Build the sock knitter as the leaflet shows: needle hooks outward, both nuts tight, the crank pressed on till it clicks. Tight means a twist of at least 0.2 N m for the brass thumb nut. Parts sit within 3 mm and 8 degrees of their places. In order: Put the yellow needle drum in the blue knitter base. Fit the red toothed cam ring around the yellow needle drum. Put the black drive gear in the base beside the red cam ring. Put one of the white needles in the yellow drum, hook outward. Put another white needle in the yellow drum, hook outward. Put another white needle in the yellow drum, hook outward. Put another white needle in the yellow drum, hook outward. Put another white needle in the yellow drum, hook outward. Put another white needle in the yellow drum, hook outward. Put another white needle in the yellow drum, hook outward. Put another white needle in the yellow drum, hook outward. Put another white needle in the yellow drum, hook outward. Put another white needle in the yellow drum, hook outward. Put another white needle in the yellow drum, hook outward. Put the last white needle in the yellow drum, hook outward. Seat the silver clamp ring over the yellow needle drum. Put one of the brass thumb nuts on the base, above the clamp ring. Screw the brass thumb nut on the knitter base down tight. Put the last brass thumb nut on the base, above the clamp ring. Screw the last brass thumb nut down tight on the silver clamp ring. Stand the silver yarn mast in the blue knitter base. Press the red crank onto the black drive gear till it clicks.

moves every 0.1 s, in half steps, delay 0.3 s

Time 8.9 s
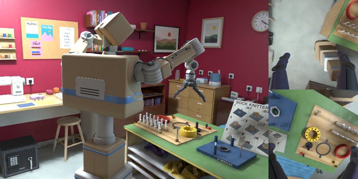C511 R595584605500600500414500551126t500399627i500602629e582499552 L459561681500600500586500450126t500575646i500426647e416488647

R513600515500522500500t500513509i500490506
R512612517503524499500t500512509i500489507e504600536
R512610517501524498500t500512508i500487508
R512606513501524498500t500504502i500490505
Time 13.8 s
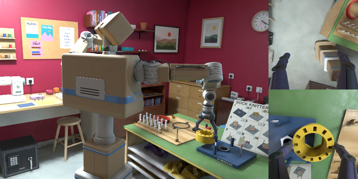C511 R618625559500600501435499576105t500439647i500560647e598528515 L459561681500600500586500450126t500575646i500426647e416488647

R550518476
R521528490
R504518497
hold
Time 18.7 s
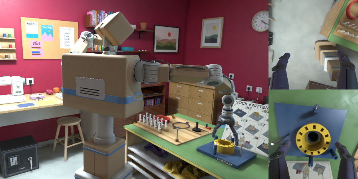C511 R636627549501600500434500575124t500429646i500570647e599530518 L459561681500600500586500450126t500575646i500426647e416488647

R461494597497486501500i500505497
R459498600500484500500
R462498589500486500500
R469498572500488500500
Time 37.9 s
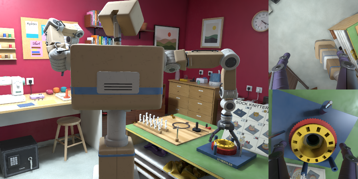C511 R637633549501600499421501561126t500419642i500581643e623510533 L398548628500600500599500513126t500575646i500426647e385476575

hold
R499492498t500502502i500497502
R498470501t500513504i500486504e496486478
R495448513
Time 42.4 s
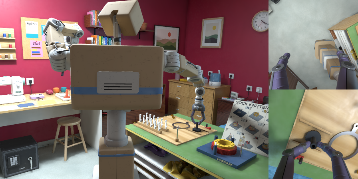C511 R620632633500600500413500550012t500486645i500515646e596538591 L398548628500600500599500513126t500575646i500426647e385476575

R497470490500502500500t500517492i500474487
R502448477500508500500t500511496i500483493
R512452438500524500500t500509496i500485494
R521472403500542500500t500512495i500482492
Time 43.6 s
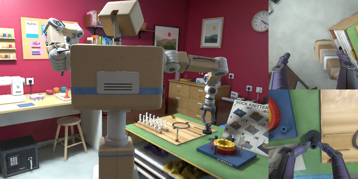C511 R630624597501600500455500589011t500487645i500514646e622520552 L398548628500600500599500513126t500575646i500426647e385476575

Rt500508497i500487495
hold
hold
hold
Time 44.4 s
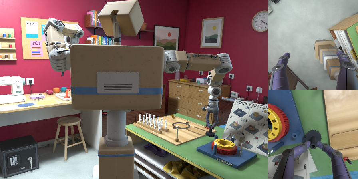C511 R631624592500600500462500592012t500486646i500514646e622518550 L398548628500600500599500513126t500575646i500426647e385476575

hold
hold
R498492496 L498494496
R498480496e499484503 L498482496e504486505
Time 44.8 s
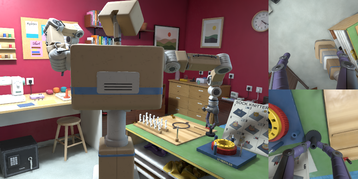C511 R631624592500600500462500592012t500486646i500514646e622519551 L398548628500600500599500513126t500575646i500426647e385476575

R499470498e498472505 L498472496e504474505
R498470496e499472507 L498472496e504474503
R496484497e498486505 Le504488505
hold
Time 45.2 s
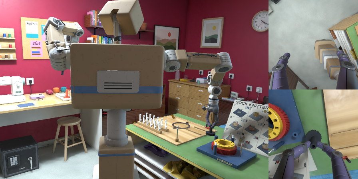C511 R631621592500600500462500592012t500486646i500514646e622517550 L398546628500600500599500513126t500575646i500426647e385475575

L498498496
hold
hold
E499500
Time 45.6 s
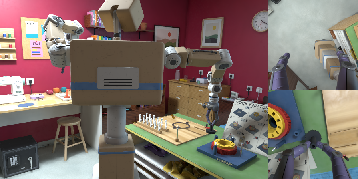C511 R631619592500600500462500592012t500486646i500514646e622513551 L398543628500600500599500513126t500575646i500426647e385471575

E486500
E459501
E426502
E399502
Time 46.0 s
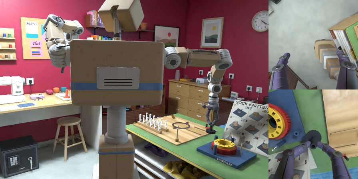C511 R631619592500600500462500592012t500486646i500514646e622513551 L398543628500600500599500513126t500575646i500426647e385471575

E387502
E394502
E419502
hold
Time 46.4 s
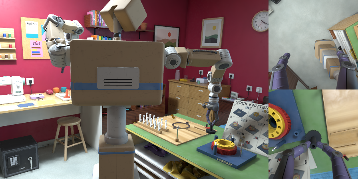C511 R631619592500600500462500592012t500486646i500514646e622513551 L398543628500600500599500513126t500575646i500426647e385471575

hold
hold
L497498496
hold
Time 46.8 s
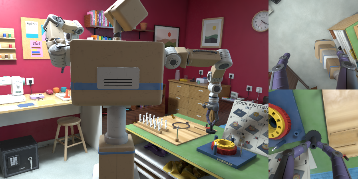C511 R631619592500600500462500592012t500486646i500514646e622513551 L398543628500600500599500513126t500575646i500426647e385471575

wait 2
R502472486
R508452469
R518456435
R528466405
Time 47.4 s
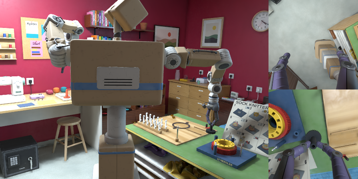C511 R631618592500600500462500592012t500486646i500514646e622511550 L398543628500600500599500513126t500575646i500426647e385471575

R535470386t500511495i500486494
R536474384501500503500t500513494i500482493
R537476387t500512495i500485494
R538474385t500511495
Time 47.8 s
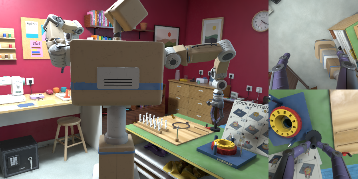C511 R637610576501600500462500592012t500486646i500514646e621495542 L398543628500600500599500513126t500575646i500426647e385471575

R536474384t500509496i500487495
R534476388
R531484398
R528496409
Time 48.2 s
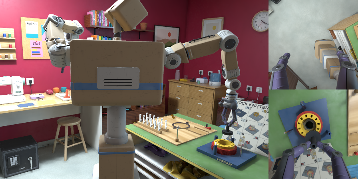C511 R645605551500600500462500592011t500487646i500515646e618486533 L398543628500600500599500512126t500575646i500426647e385471575

R517516442
R506530474
R502520492t500511495i500483493
R499504497t500514494i500480491
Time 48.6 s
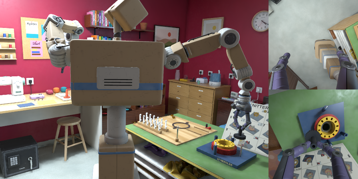C511 R652603531500600500462499592012t500486646i500515646e618487528 L398543628500600500599500513126t500575646i500426647e385471575

Rt500512495i500482493
Rt500509497i500486495
hold
R496500498503500499500
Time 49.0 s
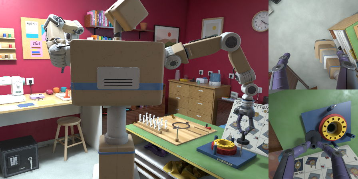C511 R652608529500600500462500592011t500487645i500515646e619489528 L398543628500600500599500513126t500575646i500426647e385471575

R495502497505500498500t500509496
R495502496
R497502496
R498502499
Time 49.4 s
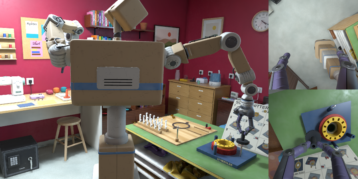C511 R652608529500600501462499592012t500486646i500515647e619490528 L398543628500600500599500513126t500575646i500426647e385471575

R498502499
R499504497
R499504497
R497504496
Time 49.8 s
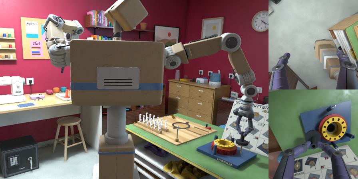C511 R652609529500600502462498592012t500487646i500515647e619490528 L398543628500600500599500513126t500575646i500426647e385471575

R496506498
R498508499
R498508499
R499508497
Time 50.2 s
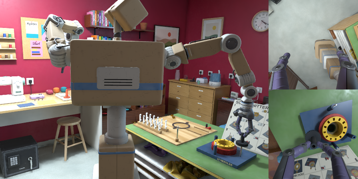C511 R652611529500600502462498592012t500487646i500515647e620492528 L398543628500600500599500513126t500575646i500426647e385471575

R499508497
R498508499
R497506496
R497506496
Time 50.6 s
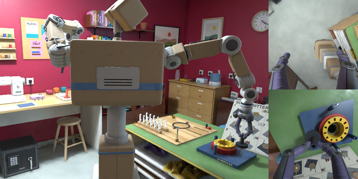C511 R652613529500600502462498592012t500487646i500515647e620494528 L398543628500600500599500513126t500575646i500426647e385471575

R498508499
R499508497
R499508497
R498508499
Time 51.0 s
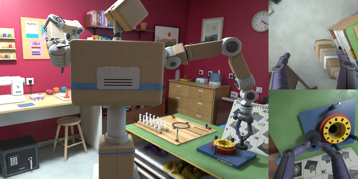C511 R652616529500600502462498592012t500487646i500515647e621496529 L398543628500600500599500513126t500575646i500426647e385471575

R496508498
R497506496
R499506497
R499508497
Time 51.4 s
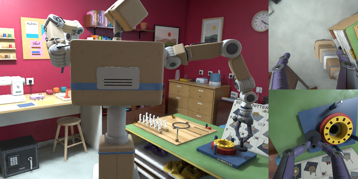C511 R652618529500600502462498592012t500487646i500515647e621499530 L398543628500600500599500513126t500575646i500426647e385471575

R498508499
R496508498
R496508498
R498506499
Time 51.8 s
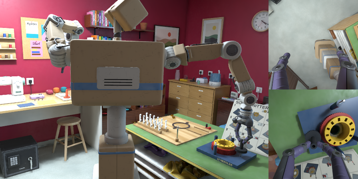C511 R652621529500600502462498592012t500487646i500515647e622501530 L398543628500600500599500513126t500575646i500426647e385471575

R498506499
R498508499
R497508496
R497508496
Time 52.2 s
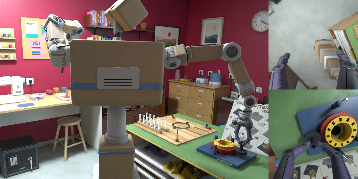C511 R652623529500600502462498592012t500486646i500515647e622503531 L398543628500600500599500513126t500575646i500426647e385471575

R496508498
R498508499t500510496i500484493
R499508497t500513495i500482492
R496508498t500512495i500483492
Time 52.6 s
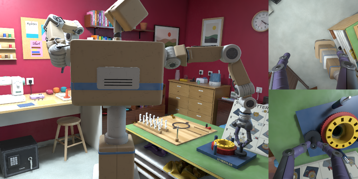C511 R652625529500600502462498592012t500486646i500514647e623505532 L398543628500600500599500513126t500575646i500426647e385471575

R496506498t500509496i500486494
R498504499t500510496i500485494e501512516
R499502497t500513495i500482492e501510521
R497500496t500510496i500487494
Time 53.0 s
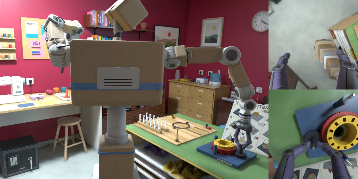C511 R652628529501600502462498592011t500486646i500514646e623508534 L398543628500600500599500513126t500575646i500426647e385471575

Rt500511495i500483493
Rt500513494i500480491
Rt500515493i500477489
Rt500518491i500473486
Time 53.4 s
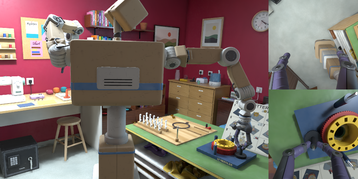C511 R652629529501600502462498592011t500487646i500514646e623509536 L398543628500600500599500513126t500575646i500426647e385471575

Rt500520490i500470484e499508515
Re499510524
Re499512524 Le502500501
hold
Re498512517 Le504504502
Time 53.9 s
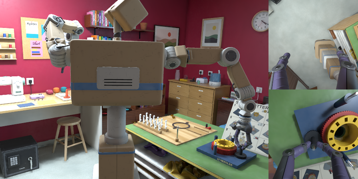C511 R652629529501600502462498592010t500487645i500514646e623510538 L398543628500600500599500513126t500575646i500426647e385471575

hold
Re499512511
Re498510513 Le505500503
hold
